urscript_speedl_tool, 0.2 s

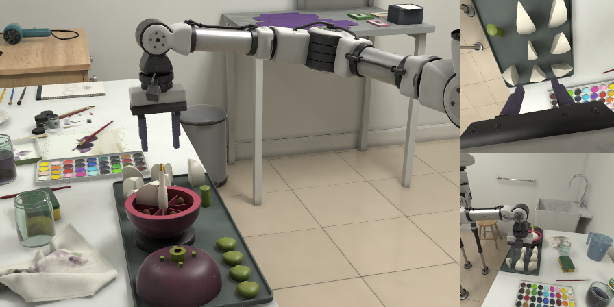R -150 469 1243, 1 100 -1, -97 0 -26, 55. Camera 568, 0 37 93, 100 1 0

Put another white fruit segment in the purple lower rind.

speedl(in_tool([-0.029, -0.009, 0.027, 0.01, -0.02, 0.06]), a=5)
rq_move(128)
